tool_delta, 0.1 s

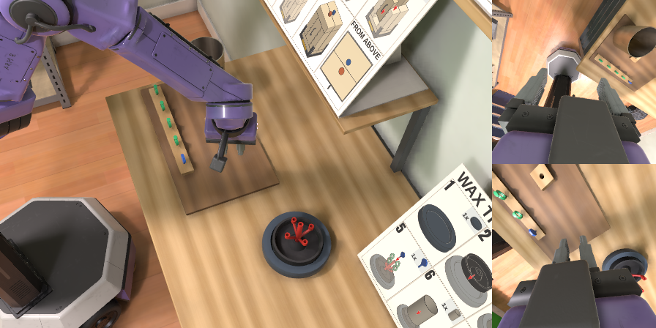R -24 880 622, 1 97 23, 100 0 -6, 22. L -285 701 980, 0 100 0, 71 0 -71, 94. Base. Camera 1010, 0 84 55, 100 0 0

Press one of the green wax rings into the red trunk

R548453521503501489500 L500500500500500500500 B500500500
